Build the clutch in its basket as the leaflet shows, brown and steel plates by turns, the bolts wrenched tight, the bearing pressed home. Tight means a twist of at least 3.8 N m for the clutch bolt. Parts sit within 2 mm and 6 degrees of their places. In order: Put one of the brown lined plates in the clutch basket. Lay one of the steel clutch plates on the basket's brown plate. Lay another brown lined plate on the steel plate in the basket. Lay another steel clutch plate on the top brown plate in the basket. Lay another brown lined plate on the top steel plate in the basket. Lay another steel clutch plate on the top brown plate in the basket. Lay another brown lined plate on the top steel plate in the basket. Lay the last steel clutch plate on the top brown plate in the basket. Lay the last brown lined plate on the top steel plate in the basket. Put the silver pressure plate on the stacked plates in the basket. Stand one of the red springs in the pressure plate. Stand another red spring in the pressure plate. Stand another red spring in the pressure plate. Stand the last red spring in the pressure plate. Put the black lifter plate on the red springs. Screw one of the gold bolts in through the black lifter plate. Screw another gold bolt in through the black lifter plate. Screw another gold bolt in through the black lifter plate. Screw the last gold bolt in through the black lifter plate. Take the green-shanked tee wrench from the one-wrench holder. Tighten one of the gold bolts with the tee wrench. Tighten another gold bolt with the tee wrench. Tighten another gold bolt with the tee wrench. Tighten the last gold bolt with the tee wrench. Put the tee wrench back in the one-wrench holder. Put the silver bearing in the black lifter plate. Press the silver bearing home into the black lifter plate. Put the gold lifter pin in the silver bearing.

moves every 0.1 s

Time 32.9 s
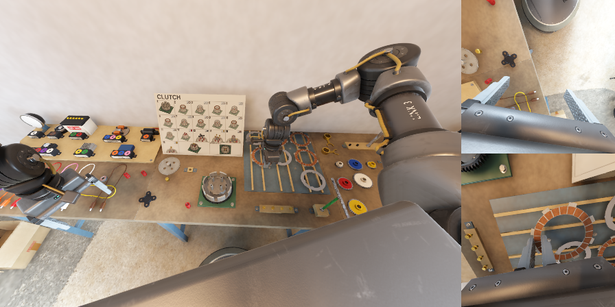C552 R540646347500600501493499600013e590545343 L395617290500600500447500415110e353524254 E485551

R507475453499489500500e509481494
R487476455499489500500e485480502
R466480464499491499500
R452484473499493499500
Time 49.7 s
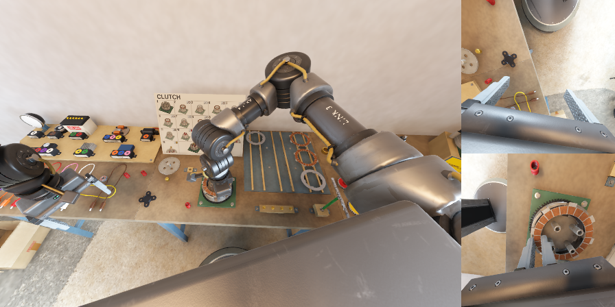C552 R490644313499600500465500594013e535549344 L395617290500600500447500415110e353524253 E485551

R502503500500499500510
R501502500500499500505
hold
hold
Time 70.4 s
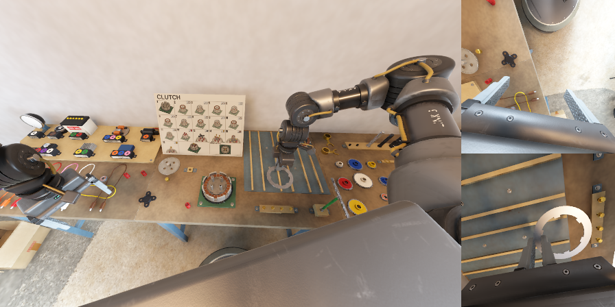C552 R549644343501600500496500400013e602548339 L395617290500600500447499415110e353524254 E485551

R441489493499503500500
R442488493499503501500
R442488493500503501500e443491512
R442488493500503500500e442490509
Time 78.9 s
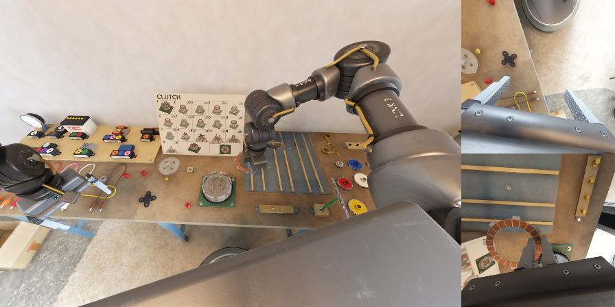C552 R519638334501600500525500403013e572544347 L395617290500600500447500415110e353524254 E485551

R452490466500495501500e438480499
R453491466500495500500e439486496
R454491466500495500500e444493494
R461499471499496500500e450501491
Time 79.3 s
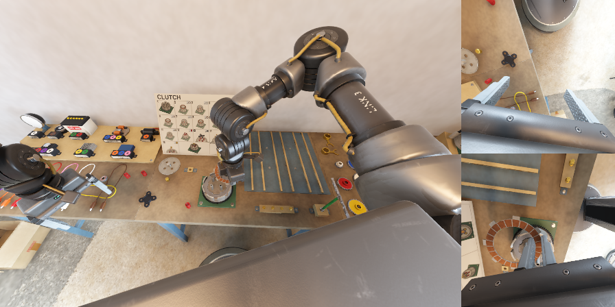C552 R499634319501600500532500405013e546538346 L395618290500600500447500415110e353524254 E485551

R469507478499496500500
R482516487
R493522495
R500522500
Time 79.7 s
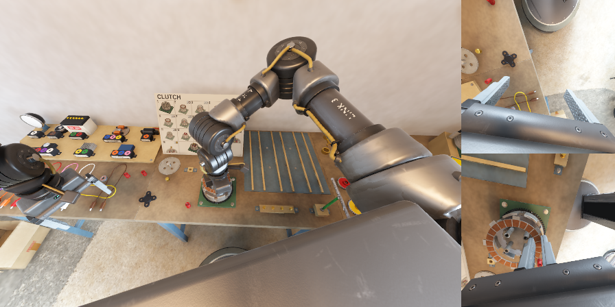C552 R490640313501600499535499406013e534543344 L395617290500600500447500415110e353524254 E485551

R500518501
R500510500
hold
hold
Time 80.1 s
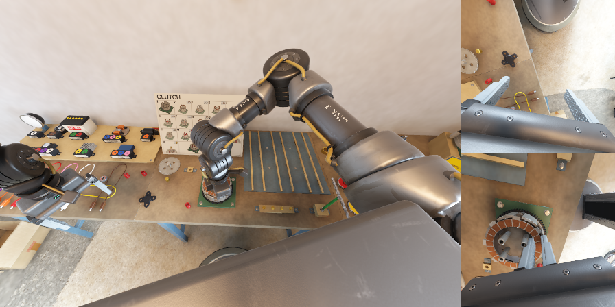C552 R490645313501600499535499406013e534548344 L395617290500600500447500415110e353524253 E485551

hold
hold
hold
R501501500 L500487500
R500502500501501500510 L500475500
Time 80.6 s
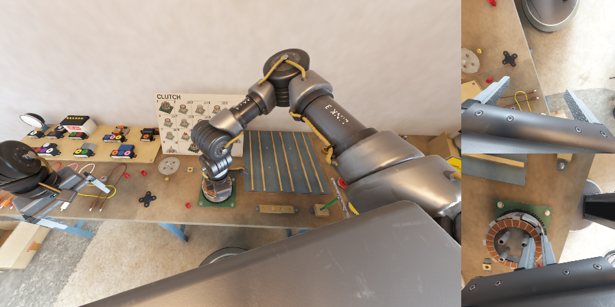C552 R490645313501600499535499406013e534548344 L395614290500600500447500415110e353523253 E485551

R500501499501501500505 L500470500
R501499499 L500473499
R500491501 L500483500
R500480502 L499494500500500500500
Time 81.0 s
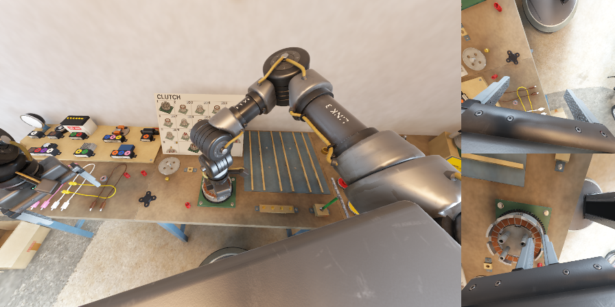C552 R490643313501600500534500406018e533547344 L395604290500600500447500415110e354517249 E485551

R502467503
R507459505 L500501500
R520460512e529463501
R533468519
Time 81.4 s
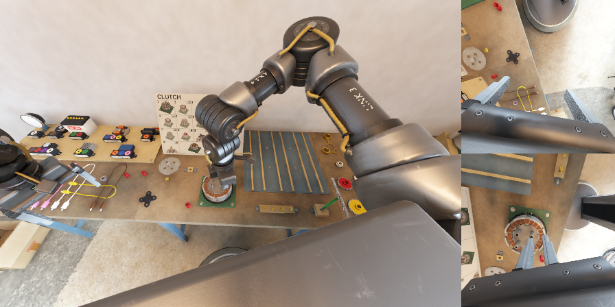C552 R496627317501600500534500406018e541534344 L395605290500600500447500415110e354517249 E485551

R543477526499499500500
R548484529
R550487530
R551487528500499500500e563487492
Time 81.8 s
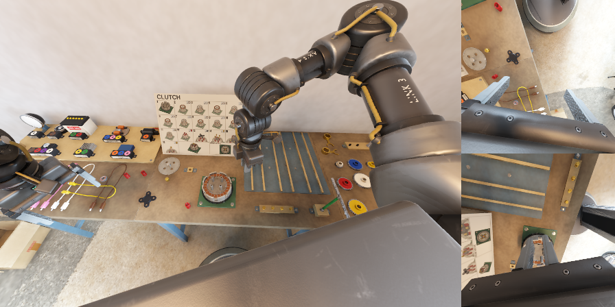C552 R516620329500600499535499406018e567528344 L395605290500600500447500415110e353517248 E485551

R553485523e558478484
R554483518e559480480
R555482512500499500500e559489477
R556482507
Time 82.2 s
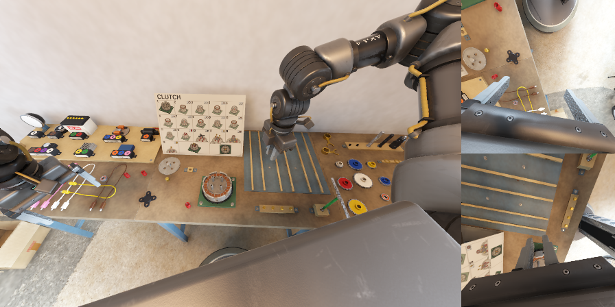C552 R540612336500600500537500407018e593521337 L395605290500600500447500415110e354517249 E485551

R557481501500499499500
R553481497501499499500e550489466
R540485495e536489470
R525490496e523495480
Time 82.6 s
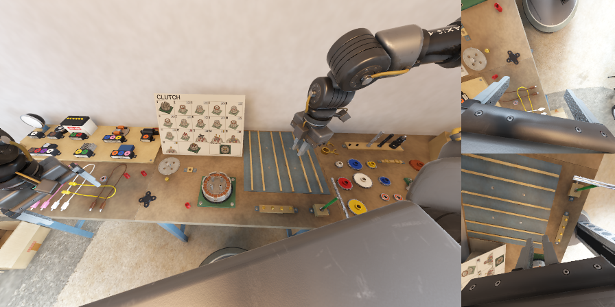C552 R559606335500600500537500407018e615518323 L394605290500600500447500415110e353517249 E485551

R512495499
L499500500
hold
R500500499 L500500500
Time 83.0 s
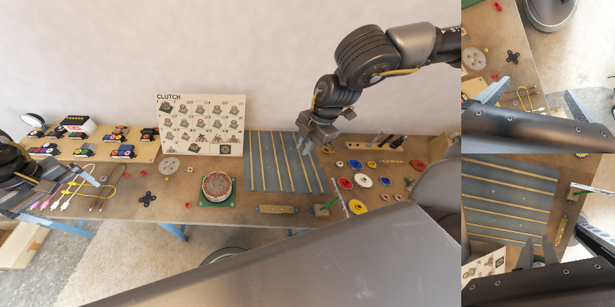C552 R561605335500600500538500407018e618518320 L395605290500600500447500415110e353517248 E485551

hold
hold
B500500497
B500500491
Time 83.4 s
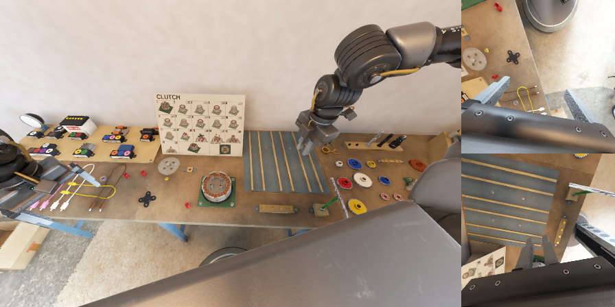C552 R561605334500600500537500407018e618518321 L395605290500600500447500415110e353517248 E485551

B500500484
B500500477
L502499501 B500500471
R502500500 B500500465
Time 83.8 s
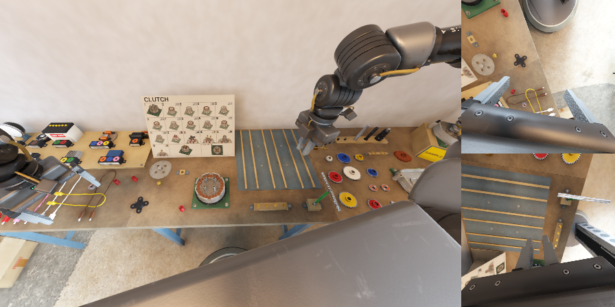C552 R562605334501600500537500407018e617518322 L395604290500600500447500415110e353517247 E485551

B500500459
B500500453
B500500448
B500500443
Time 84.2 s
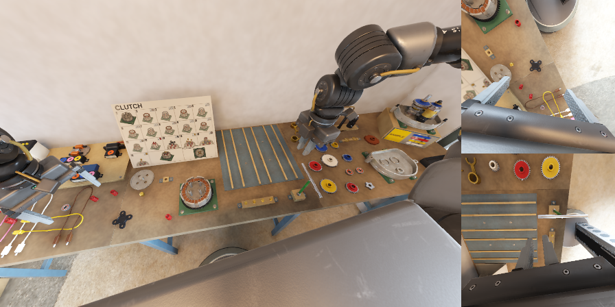C552 R562605334500600500537500407018e616518323 L395605290500600500447500415110e353517246 E485551

B500500439
L501500500 B500500433
R501500499 B500500429
B500500426
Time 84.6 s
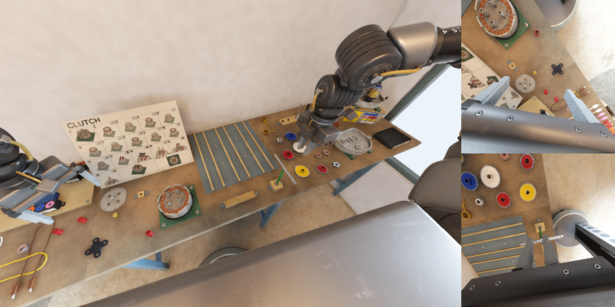C552 R562605334500600500537500407018e616518323 L395605290500600500447500415110e353517245 E485551

B500500425
L500500500 B500500421
B500500419
B500500417
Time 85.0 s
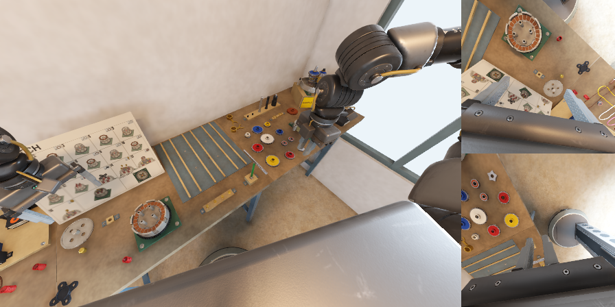C552 R562605334500600500537500407018e615518324 L395605290500600500447500415110e353517244 E485551

B500500416
B500500415
B500500415
L500499500 B500500416
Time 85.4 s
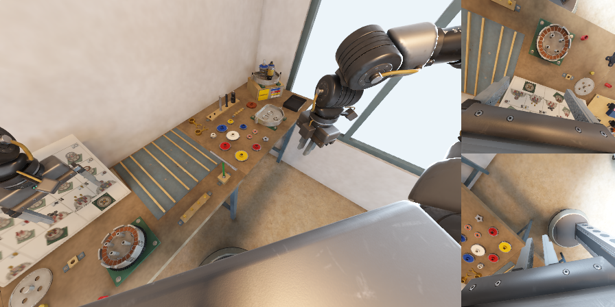C552 R562605334500600500537500407018e615518324 L395605290500600500447500415110e353517244 E485551

B500500418
B500500418
B500500420
B500500425
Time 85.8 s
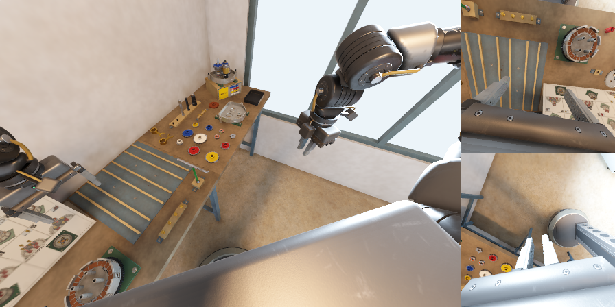C552 R562605334500600500537500407018e615518323 L395604290500600500447500415110e353517245 E485551

L500500499 B500500427
B500500430
B500500435
B500500439
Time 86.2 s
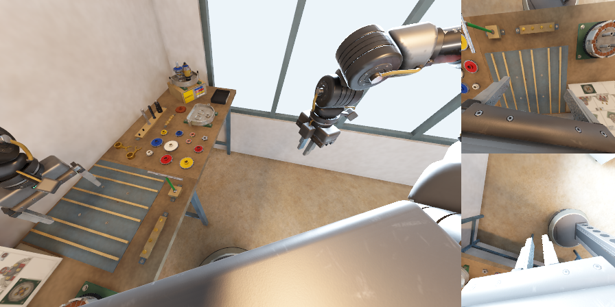C552 R562605334500600500537500407018e616518323 L395604290500600500447500415110e353517245 E485551

R499500500 B500500443
B500500449
B500500454
L499500499 B500500460
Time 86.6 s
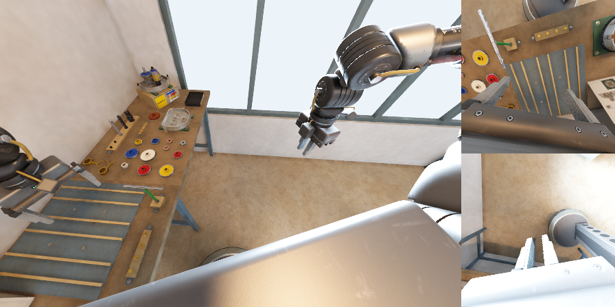C552 R562605334500600500537500407018e617518322 L395604290500600500447500415110e353517247 E485551

B500500466
B500500472
R499500500 B500500479
B500500485
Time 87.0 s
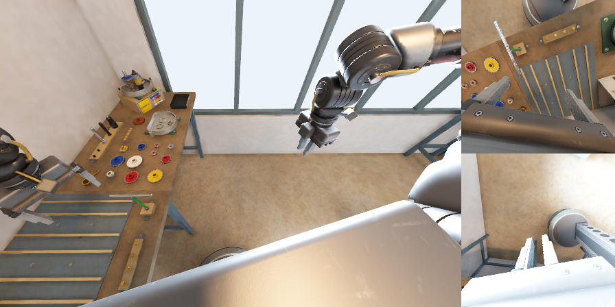C552 R562605334500600500537500407018e617518321 L395604290500600500447500415110e353517248 E485551

L499500499 B500500492
R499499500
hold
hold
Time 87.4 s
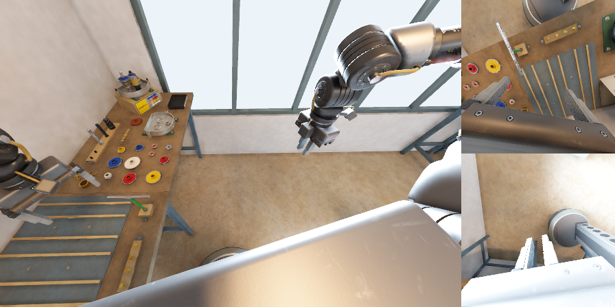C552 R561605334500600500537500407018e618518321 L395604290500600500447500415110e354517249 E485551

hold
hold
B498500500
B488500500
B473500500
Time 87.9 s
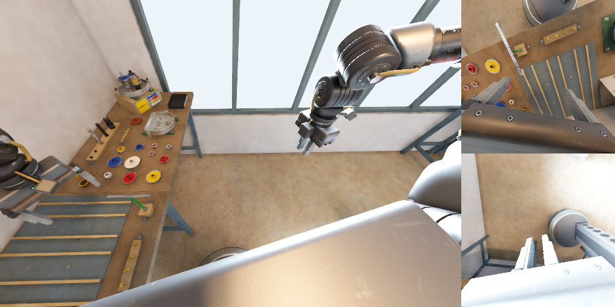C552 R562605334501600500537500407018e618518319 L395605289500600500447500415110e354517247 E485551

B458500500
B449500500
B444500500
B447500500
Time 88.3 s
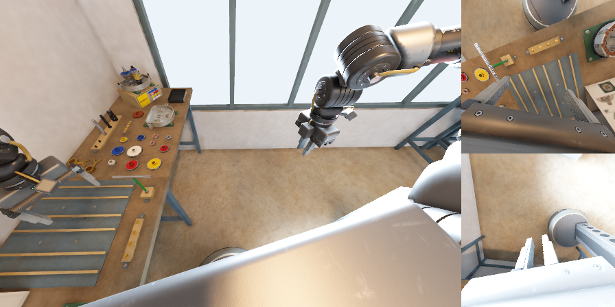C551 R561605335500600500537500407018e618518322 L395604290500600500447500415110e353517250 E485551

B453500500
B465500501
B480500501
B494500502
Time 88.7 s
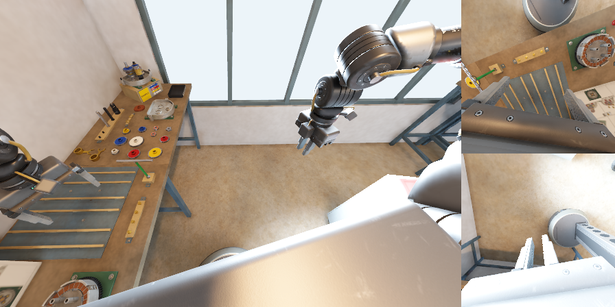C551 R561604335500600501537501407018e618518322 L394604290500600501447500415110e353517250 E485551

B500500506
B501500515
B501500524
R499498497 L499499496 B500500532
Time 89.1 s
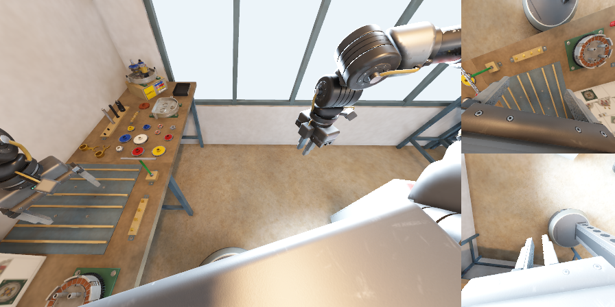C552 R561605334500600500537500407018e618518320 L395605290500600500447500415110e353517248 E485551

B500500539
R499500500 B500500547
B500500553
B500500559
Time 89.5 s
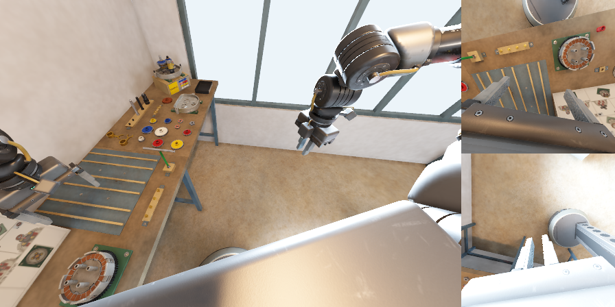C552 R561605334500600500537500407018e618518321 L394604290500600500447500415110e353517248 E485551

B500500564
R499499499 B500500570
L499500498 B500500574
B500500576
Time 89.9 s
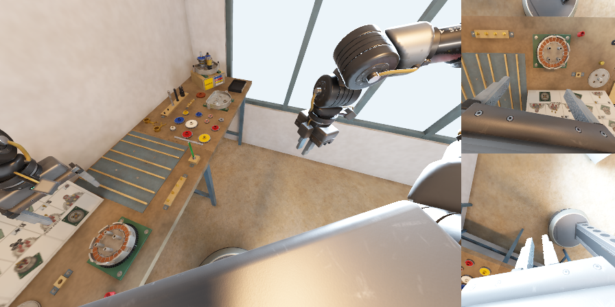C552 R561605335500600500537500407018e617518321 L394604290500600500447500415110e353517248 E485551

B500500579
B500500581
B500500583
B500500582
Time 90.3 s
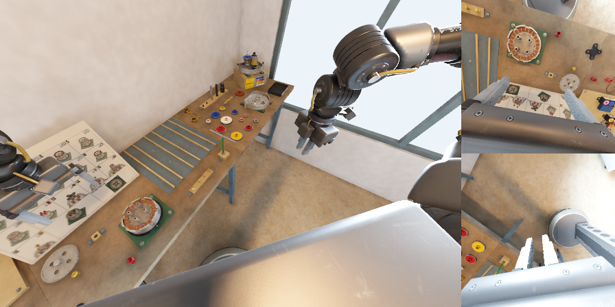C552 R561605335500600500537500407018e617518321 L394604289500600500447500415110e353517248 E485551

B500500581
B500500578
B500500576
B500500572
